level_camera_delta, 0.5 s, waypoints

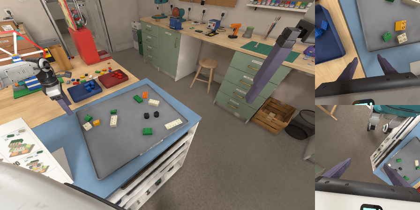R 270 181 183, 0 100 0, -94 0 34, 128. L -497 513 487, 0 100 0, 53 0 -85, 77. Base. Head 20 45. Camera 1368, 0 71 71, 100 0 0

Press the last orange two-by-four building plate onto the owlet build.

R500500500500500500500 L501500501500499501500 B509498342 E499500
